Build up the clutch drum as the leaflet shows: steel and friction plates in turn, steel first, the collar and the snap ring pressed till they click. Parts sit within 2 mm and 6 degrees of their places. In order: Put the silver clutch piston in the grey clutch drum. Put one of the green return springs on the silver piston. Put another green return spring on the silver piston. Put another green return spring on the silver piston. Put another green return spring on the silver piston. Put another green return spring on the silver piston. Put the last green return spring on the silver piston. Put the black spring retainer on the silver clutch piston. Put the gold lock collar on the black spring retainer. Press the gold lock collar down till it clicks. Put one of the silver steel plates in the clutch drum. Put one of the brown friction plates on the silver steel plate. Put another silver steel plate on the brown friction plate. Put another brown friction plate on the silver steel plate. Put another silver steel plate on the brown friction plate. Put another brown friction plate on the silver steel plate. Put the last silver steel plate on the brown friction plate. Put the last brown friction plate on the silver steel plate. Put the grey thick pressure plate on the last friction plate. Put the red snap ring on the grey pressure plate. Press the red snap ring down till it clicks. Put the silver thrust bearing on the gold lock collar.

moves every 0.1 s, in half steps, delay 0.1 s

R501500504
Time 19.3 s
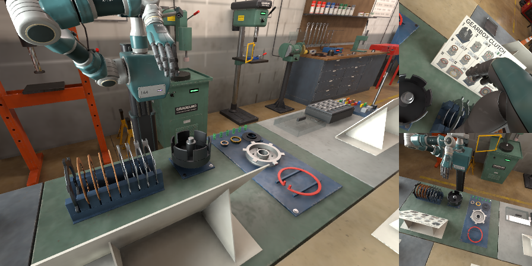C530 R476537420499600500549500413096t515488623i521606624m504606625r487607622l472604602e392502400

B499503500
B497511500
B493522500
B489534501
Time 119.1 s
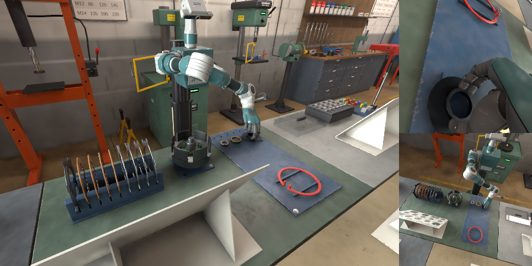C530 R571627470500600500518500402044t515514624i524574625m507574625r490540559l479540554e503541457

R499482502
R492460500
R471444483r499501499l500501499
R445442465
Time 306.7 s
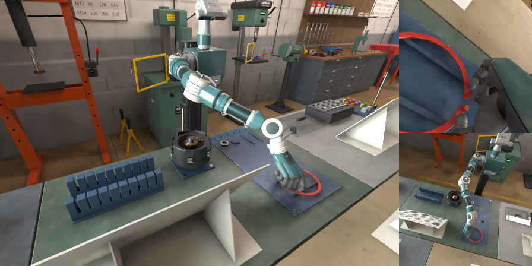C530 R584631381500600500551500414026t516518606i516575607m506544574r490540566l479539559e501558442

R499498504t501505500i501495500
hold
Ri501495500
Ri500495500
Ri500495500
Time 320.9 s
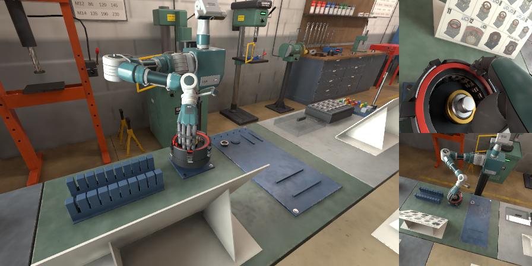C530 R497604418501600497500497400096t513477617i520617618m503618618r487618615l472614595e416545460

R498546501m501499501
R498548501t503501501i502499500
Rt504501501
Rt505502501i502499501r500499501
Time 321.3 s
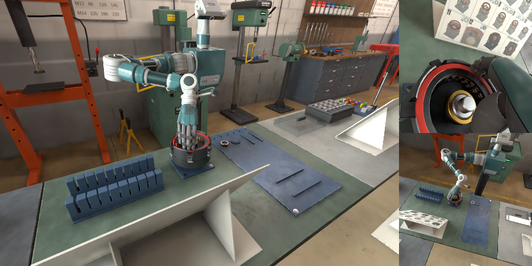C530 R497605418502600496500496400096t513476617i520616617m504617619r487618615l472614595e416545460

Rt505502501
R499542502t506502501i503499501
R499522502t506502501i503499501r501498501
R499496502t506502501
R496460501m501499501
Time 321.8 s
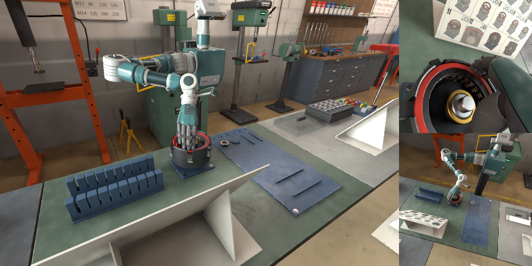C530 R497604418501600498500498400096t516477617i522616618m504617619r488618615l472614595e415545461

R494432502t504502501m500500501
R495440505t499500500i499500500m499500500r499500500e492484510
Rt497499500
Rt496499499
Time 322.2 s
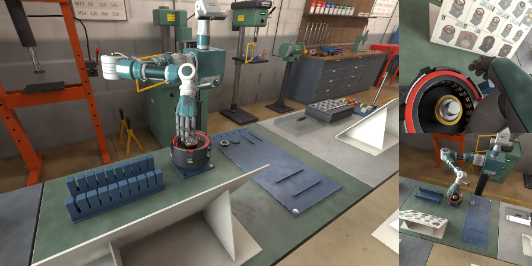C530 R496595418500600500500500400096t517478618i522616618m504616620r487617616l472614595e414543462

Rr500501499
hold
R501498504
Ri499500500m500499500
Rt500502502i497498502m500484502r500491503l500499501
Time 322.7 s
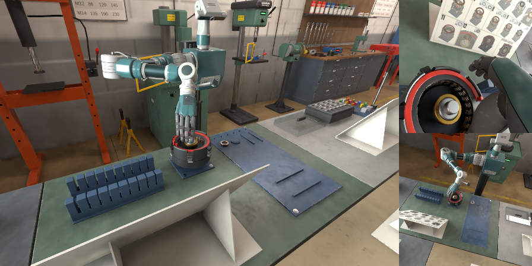C530 R496595418500600500500500400096t515478617i521616618m504616620r487617615l472614595e414542462

Rt502505504i495494504m501448491r500457502l501479510
Rt501509506i495491505m502433467r501433481l504444506
Rt500509505i497491504m502449458r502436457l506429478
Ri498495502m502477468r502465452l506449454
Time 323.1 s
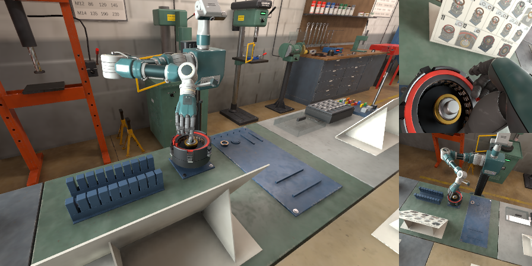C530 R496595418500600500500500400078t516485622i516608623m505549592r488551598l476559601e414542462

Rt499503501r501489473l503479461
Rm500498493r501499488l501498481
Rr501500495
R519498518500498500500t500511502i500495502m500500496l500501497
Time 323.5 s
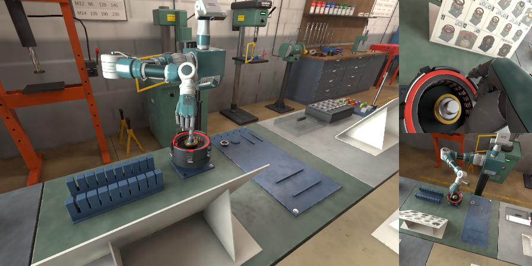C530 R496595418500600500500500400072t515488623i515606624m506544576r490540568l479538561e414542462

R551496545500494500500t500511501i500489502
R577494567500492500500t500511501i500489502
R586494575500492500500t500508499i500489499
R583500573500490500500t500510493i500490492e577464455
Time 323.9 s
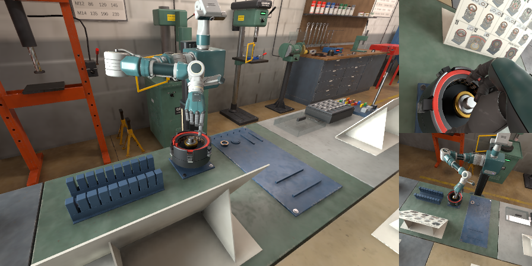C530 R508594429500600500505500400052t515501625i515593626m506544574r490540566l478539559e424538455

R580508570500490500500t500512486i500489488
R575520565500490500500t501510488i500491490
R568534561500492500500t501510498i501490498m500500499r500500498l500500499
R557550551500492500500t500500498i500500498m500500501r500500499l501500500
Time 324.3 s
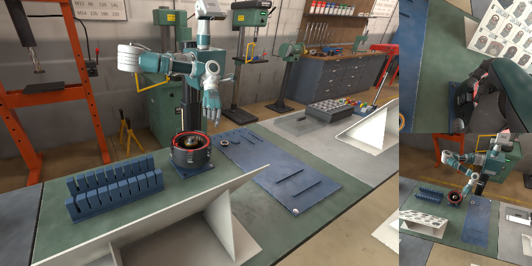C530 R525599443500600500512500401029t516516614i516578615m506544574r490540565l478539559e442532446

R548566543500492500500t499504496i500498499m500499500
R543580538500492500500t500512492i501489496m500500498r500500498l500500499
R541588537500492500500t501523491i503477493m500500497r500500497l500500497e572538475
R533572531500494500500i503479492m500500497
